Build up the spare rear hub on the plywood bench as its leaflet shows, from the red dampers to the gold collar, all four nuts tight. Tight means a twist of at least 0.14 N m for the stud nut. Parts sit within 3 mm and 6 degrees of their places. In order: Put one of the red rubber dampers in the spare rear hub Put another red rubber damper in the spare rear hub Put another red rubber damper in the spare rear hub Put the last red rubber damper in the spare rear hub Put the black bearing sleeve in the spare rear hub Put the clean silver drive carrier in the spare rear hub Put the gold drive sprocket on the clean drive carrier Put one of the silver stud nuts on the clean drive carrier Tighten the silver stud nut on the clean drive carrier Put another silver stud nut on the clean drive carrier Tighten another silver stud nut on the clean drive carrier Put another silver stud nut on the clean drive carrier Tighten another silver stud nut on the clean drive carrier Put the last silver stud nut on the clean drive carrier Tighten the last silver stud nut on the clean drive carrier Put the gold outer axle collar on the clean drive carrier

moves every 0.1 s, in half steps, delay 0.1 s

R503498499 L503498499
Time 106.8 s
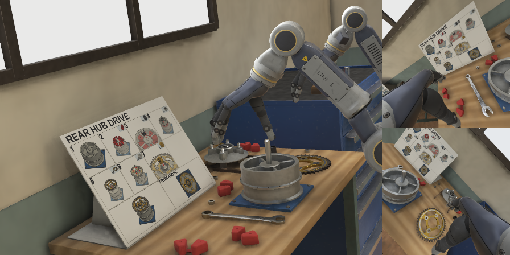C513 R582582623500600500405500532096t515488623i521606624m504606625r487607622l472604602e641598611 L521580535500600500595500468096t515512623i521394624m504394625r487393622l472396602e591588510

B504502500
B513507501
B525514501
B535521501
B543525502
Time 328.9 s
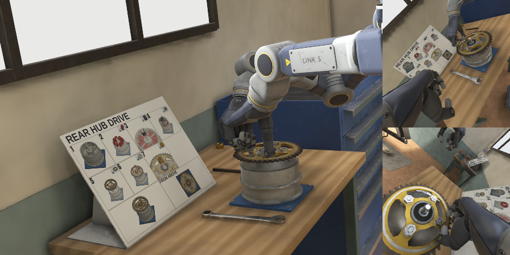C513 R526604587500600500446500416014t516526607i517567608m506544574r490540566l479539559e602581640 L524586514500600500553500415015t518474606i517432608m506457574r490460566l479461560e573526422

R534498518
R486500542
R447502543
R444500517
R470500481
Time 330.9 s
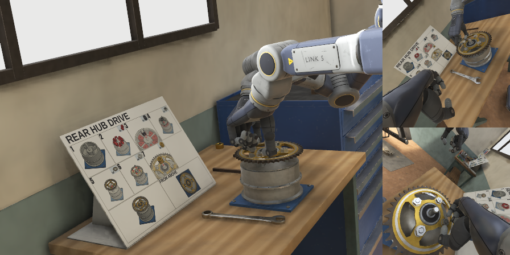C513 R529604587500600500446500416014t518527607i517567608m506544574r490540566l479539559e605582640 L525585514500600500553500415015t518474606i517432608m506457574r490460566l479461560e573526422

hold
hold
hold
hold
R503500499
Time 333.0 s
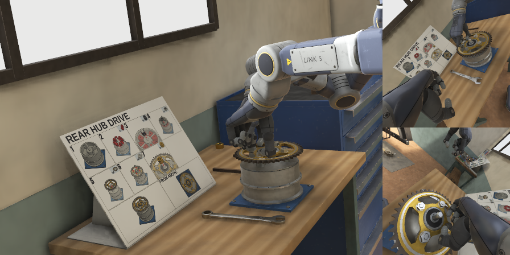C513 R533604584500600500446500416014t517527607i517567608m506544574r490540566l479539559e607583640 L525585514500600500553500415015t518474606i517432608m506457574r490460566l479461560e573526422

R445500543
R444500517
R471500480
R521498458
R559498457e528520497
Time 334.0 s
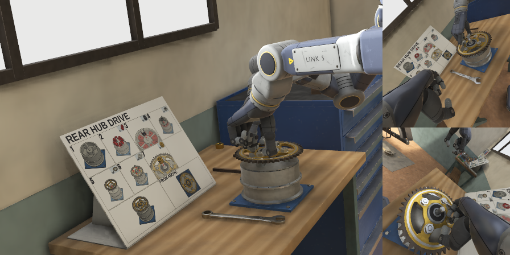C513 R532604588500600500447500415013t517527606i518567608m506544574r490540566l479539559e608583641 L526585514500600500553500415015t518474606i517432608m506457574r490460566l479461560e573526422

R468502483
R518500460
R559496457e528520497
R562496485
R539498515
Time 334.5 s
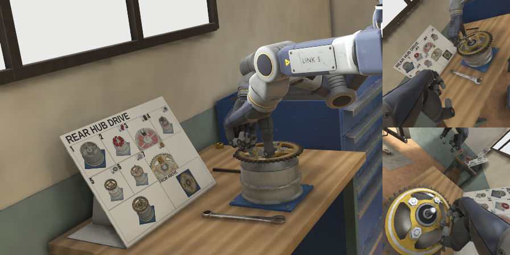C513 R529604585500600500446500416014t513526607i517567607m506544574r490540566l479539559e605582640 L524586514500600500553500415015t518474606i517432608m506457574r490460566l479461560e573526422

R486500542
R445502543
R442500516
R468500483
R518498460
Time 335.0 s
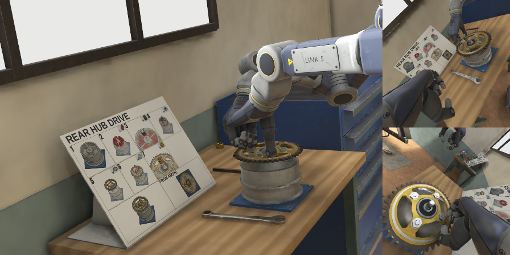C513 R525604590500600500447500415013t518528606i517567607m506544574r490540566l479539559e603580641 L525586514500600500553500415015t518474606i517432608m506457574r490460566l479461560e573526422

R557496458e527518496
R539498486
R512498508t507501499
R504498512t512500500
R504498506t509499500
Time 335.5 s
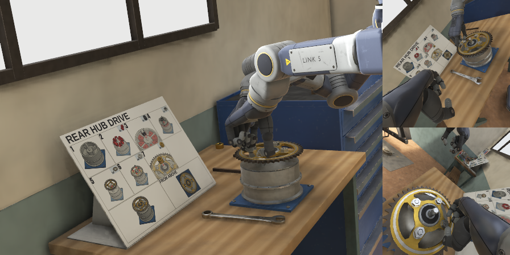C513 R529604587500600500447500415012t511528606i517567607m506544574r490540566l479539559e605582641 L524586514500600500553500415015t518474606i517432608m506457574r490460566l479461560e573526422

Rt503499500
Rt499499500
Rt498500500
hold
R502498501
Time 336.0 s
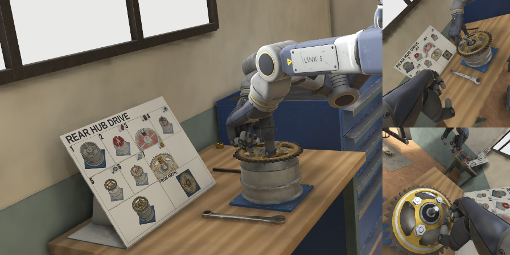C513 R529604587500600500446500416013t518527606i517567607m506544574r490540566l479539559e605582641 L525586514500600500553500415015t518474606i517432608m506457574r490460566l479461560e573526422

R501498503
hold
hold
hold
R504500499
R504500499500498500500
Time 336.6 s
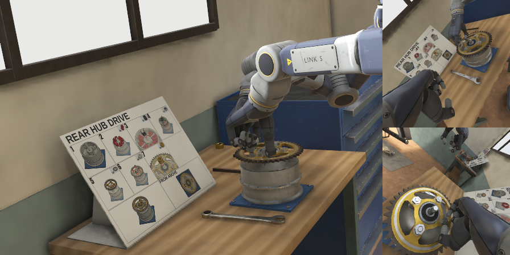C513 R529604587500600500446500416013t518528606i517567607m506544574r490540566l479539559e605581641 L525586514500600500553500415015t518474606i517432608m506457574r490460566l479461560e573526422

R504500499
hold
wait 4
R504498499
hold
hold
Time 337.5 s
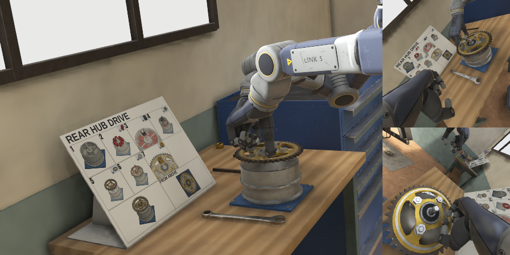C513 R529604587500600500447500415013t518528606i517567607m506544574r490540566l479539559e605582641 L525586514500600500553500415015t518474606i517432608m506457574r490460566l479461560e573526422

hold
Rt500505500i501495500
hold
Ri500495500
Ri500495500
Rt500497500i500495500
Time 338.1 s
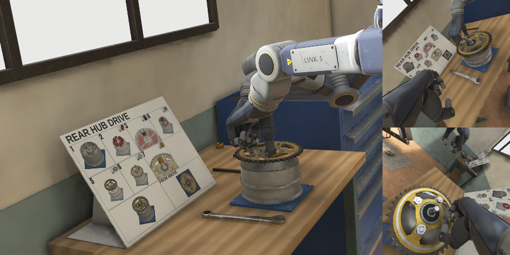C513 R529604587500600500447500415006t518532606i518562608m506544574r490540566l479539559e605582641 L525586514500600500553500415015t518474606i517432608m506457574r490460566l479461560e573526422

R502500501t500497500i500499500
Rt500502499i501497498m500500499r500500499l500500499
Rm500500498r500501498l500501498
Rt500504498i500496498m500500497
Rt500504499r500500498l500500498
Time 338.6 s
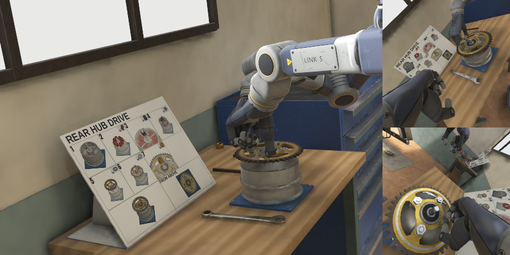C513 R529604587500600500447500415005t518532606i519560607m506544573r490541564l479539558e605582641 L525586514500600500553500415015t518474606i517432608m506457574r490460566l479461560e573526422

Rt500504498i501494498m500500498r500500498
Rt500505498m500500498
Ri501493497l500501499
hold
R502502501t501506497i502492496m500500499r500501499l501501499
Rt501507497i502491496r500501498
hold
Rt500508496i501490495m500500499l500500499
hold
Rt501510495i502489494m500500498r500500499l500500499
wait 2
R504502501500516500500t501512494i502487493m500500499r499500499l500500499
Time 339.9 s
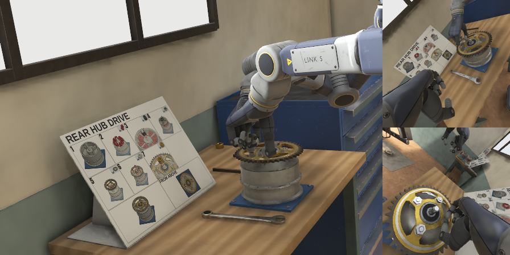C513 R529604587500600500447500415005t518532606i519560608m506544567r490541560l479541554e605582641 L525586514500600500553500415015t518474606i517432608m506457574r490460566l479461560e573526422

R504502501500532500500
R504502501500538500500
R503502503500540500500t502513493i502486492m500501499r500501499l500500499
R503502503500540500500
R501502504500536500500t504514492i502484490m500500499r500501499
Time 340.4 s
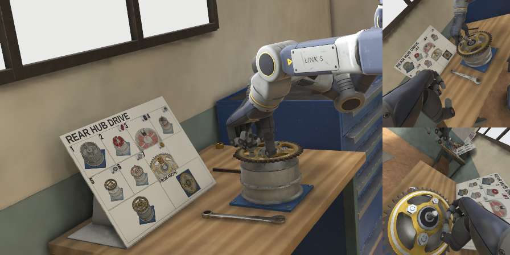C513 R529604587500600500425500434005t515533606i520560608m506544566r490542559l478541553e609585639 L525586514500600500553500415015t518474606i517432608m506457574r490460566l479461560e573526422

R501502504500524500500
Rt506515491m500500499r500500499l501501499
Rt507516491i502483489
R501502503
Rt507517490i502482489m500500499r500501499l500500499
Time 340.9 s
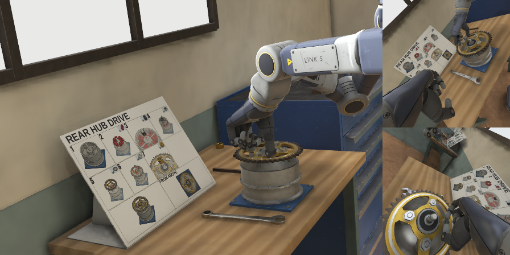C513 R529604587500600500417500445005t514533606i519560608m506545565r490542558l479541552e610587637 L525586514500600500553500415015t518474606i517432608m506457574r490460566l479461560e573526422

R501502503500492500500
R500502500500482500500
R501502498500476500500
R499502496497472501500
R499500496498474499500e488484511
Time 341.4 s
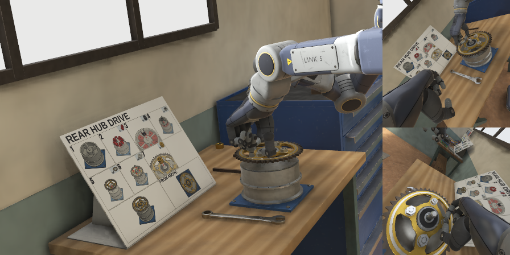C513 R529604587500600500426500433005t517532606i520560608m506545564r490543557l478541551e609586638 L525586514500600500553500415015t518474606i517432608m506457574r490460566l479461560e573526422

R500500494500478500500
R500500494500486500500
hold
hold
hold
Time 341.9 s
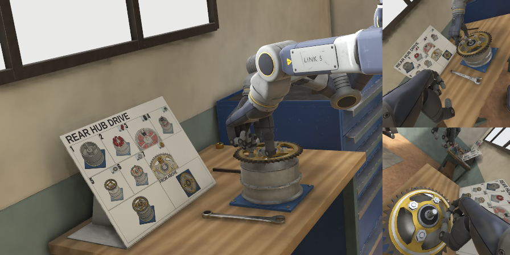C513 R529604587500600500436500424005t518532607i520559608m506545564r490543557l478541551e607583640 L525586514500600500553500415015t518474606i517432608m506457574r490460566l479461560e573526422

hold
hold
hold
hold
R501502496
hold
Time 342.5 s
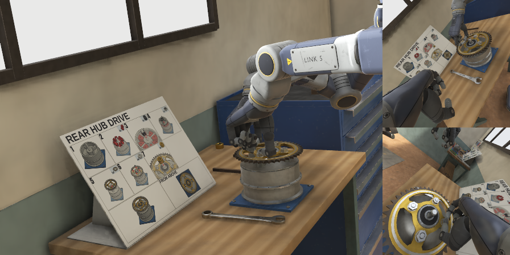C513 R529604587500600500436500423005t518532607i520559608m506544564r490543557l478541551e606583640 L525586514500600500553500415015t518474606i517432608m506457574r490460566l479461560e573526422

hold
R501502496
hold
hold
hold
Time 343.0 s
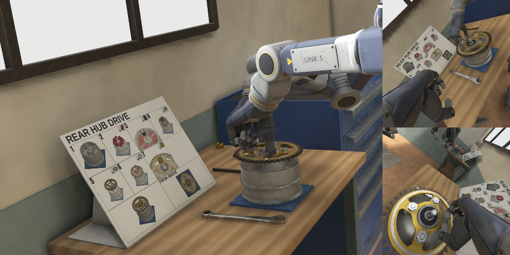C513 R528604587500600500436500423005t518532607i520559608m506545564r490543557l478541551e606583640 L525586514500600500553500415015t518474606i517432608m506457574r490460566l479461560e573526422

R502500501
hold
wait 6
Rt503515493i501485490m500500499r500500499
R503500499t501506497i500494497
R503502497t499499500i499501500m500500501r500500501
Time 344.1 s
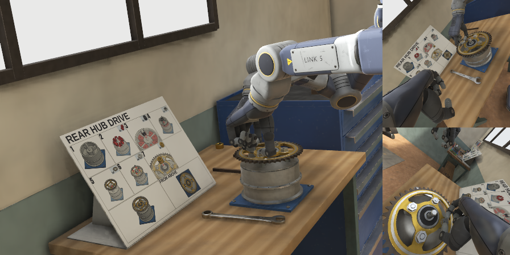C513 R528604587500600500436500424005t519532607i521559608m506545563r490543557l478541551e606583640 L525586514500600500553500415015t518474606i517432608m506457574r490460566l479461560e573526422

Rt499498500i499502500m500500501r500500501
Rt500496500i500504500
Rt500495500i500505500
Rt500494500i499507500m500499504r500499502l501498502
R502498501t500498500i498505500m500499507r500497504l501498505
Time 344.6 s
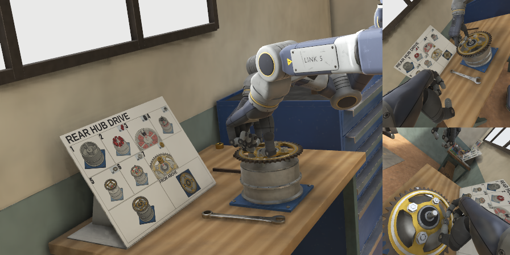C513 R528604586500600500436500423011t518528607i520563608m506545564r490543557l478541551e606583640 L525586514500600500553500415015t518474606i517432608m506457574r490460566l479461560e573526422

Rt499500500m500499507r500497504l500498505
Rm500500506r500498504
Rr500500502l500500502
Ri499500499r500500502l501500502
Rm500500501r500500502
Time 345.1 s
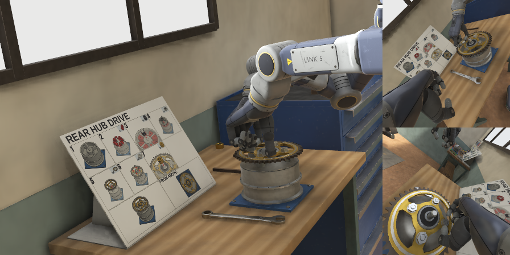C513 R528604586500600500436500424014t517526606i518568608m506543573r490540563l478539557e606583640 L525586514500600500553500415015t518474606i517432608m506457574r490460566l479461560e573526422

R502498501r500500502l500500502
R502496501r500500502
R503486503
R502474507500502500500
R497468527498514499500
R495470551498528499500
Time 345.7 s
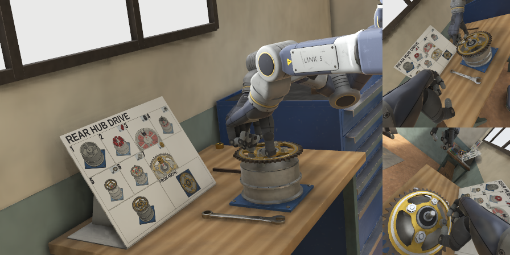C513 R528601587500600500435500424014t517526606i517568607m506543574r490540566l478539559e605582640 L525586514500600500553500415015t518474606i517432608m506457574r490460566l479461560e573526422

R492482586497544497500
R487496612495556496500
R485508624494564498500e541508510
R486516628494566498500e538508507
R485520630494568498500e529508501
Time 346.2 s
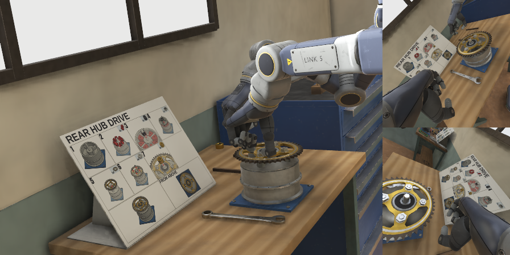C513 R525598611501600495409499459014t517526606i517568607m506543574r490540566l478539559e613583643 L525586514500600500553500415015t518474606i517432608m506457574r490460566l479461560e573526422

R486520628494568498500e522506499
R486522628496568501500e513504498
R486524628495566502500e506502500
R487524626495566502500e497498501
R487526626495568502500e489494502
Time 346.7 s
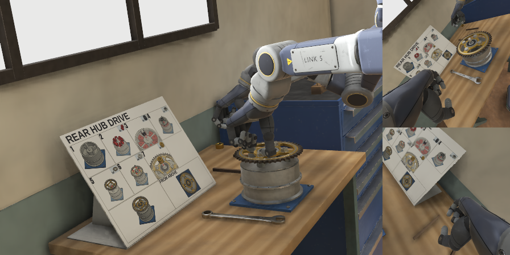C513 R520604646497599488402500522014t517526606i517568607m506543574r490540566l478539559e619584643 L525586514500600500553500415015t518474606i517432608m506457574r490460566l479461560e573526422

R485526626497568503500e480490504
R485528626497566503500e472486507
R485528624498566506500e463480509
R486528622498566506500e455472508
R485530618500564506500e447466507
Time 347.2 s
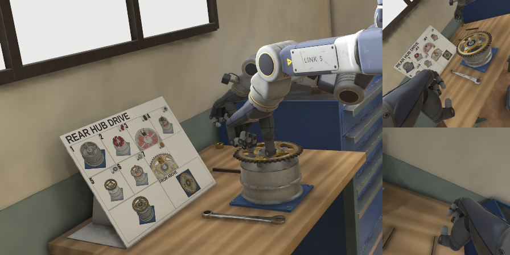C513 R516612681487598488435501576014t517526606i517568607m506543574r490540566l478539559e613581645 L525586514500600500553500415015t518474606i517432608m506457574r490460566l479461560e573526422

R486532609500560506500e439458507
R488526585501548504500
R491518558501532504500
R495510528503518503500
hold
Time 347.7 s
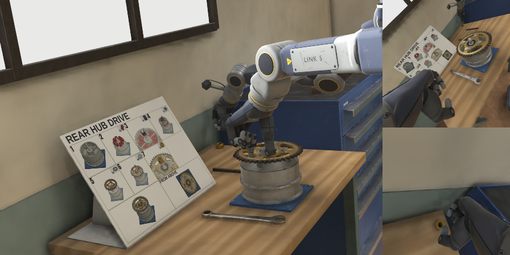C513 R512620708478597494477501597014t517526606i517568607m506543574r490540566l478539559e599571647 L525586514500600500553500415015t518474606i517432608m506457574r490460566l479461560e573526422

R501498498
hold
R501500498t500496500i500503500
R501512498t499492500i499507500
R501526498i499507500
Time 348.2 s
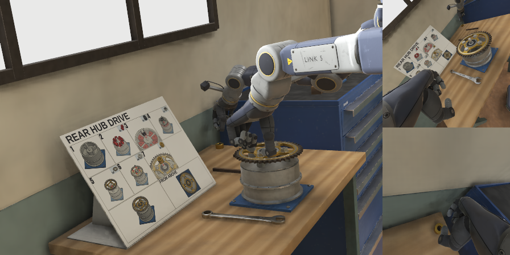C513 R512620709478597496480500598016t517526606i517569607m506543574r490540566l478539559e598570646 L525586514500600500553500415015t518474606i517432608m506457574r490460566l479461560e573526422

R503540497
R503546497
R503544499
R503536499
R503526499
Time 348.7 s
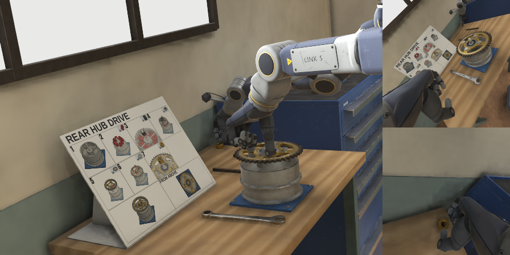C513 R512631709478597496480500598026t516519606i516576607m506543574r490540566l478539559e596571644 L525586514500600500553500415015t518474606i517432608m506457574r490460566l479461560e573526422

R503516499
R501506498
hold
hold
hold
hold
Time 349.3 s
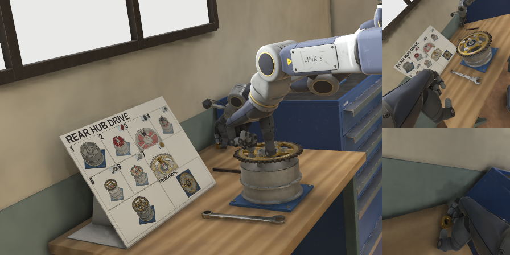C513 R512636709478597496480499598026t516519606i516576607m506543574r490540566l478539559e594571643 L525586514500600500553500415015t518474606i517432608m506457574r490460566l479461560e573526422

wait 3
Rt501505500i501495500
hold
Ri501495500
Ri500495500
Ri500495500
Rt500502500i500495500
